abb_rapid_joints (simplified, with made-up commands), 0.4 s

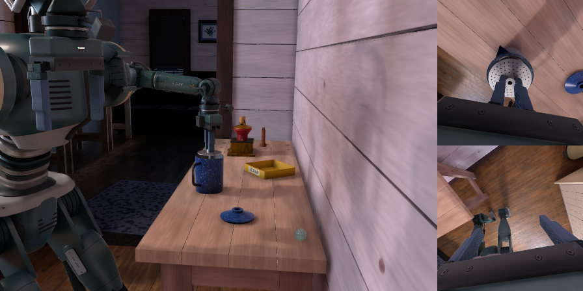R joints -14 129 35 123 -50 82 -133, 331 -252 364, 0 0 -100, 0 -100 0, 110. L joints 98 116 -104 117 -96 85 -133, 235 524 151, 1 0 -100, 71 -71 1, 17. Torso joints 383. Base. Camera 790 -777 460, -36 91 -21, 93 37 1
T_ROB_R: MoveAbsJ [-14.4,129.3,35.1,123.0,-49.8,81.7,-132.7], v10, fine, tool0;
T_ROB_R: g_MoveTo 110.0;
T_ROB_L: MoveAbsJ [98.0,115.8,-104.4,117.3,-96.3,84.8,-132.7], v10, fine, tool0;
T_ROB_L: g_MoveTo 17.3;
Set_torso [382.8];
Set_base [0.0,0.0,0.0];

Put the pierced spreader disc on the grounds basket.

T_ROB_R: MoveAbsJ [-14.3,129.4,35.2,122.8,-49.6,81.9,-132.8], v10, fine, tool0;
T_ROB_L: MoveAbsJ [97.3,115.2,-108.1,116.5,-97.9,80.6,-132.5], v60, fine, tool0;
T_ROB_L: g_MoveTo 0.1;
Set_torso [381.1];
Set_base [0.0,0.1,0.0];
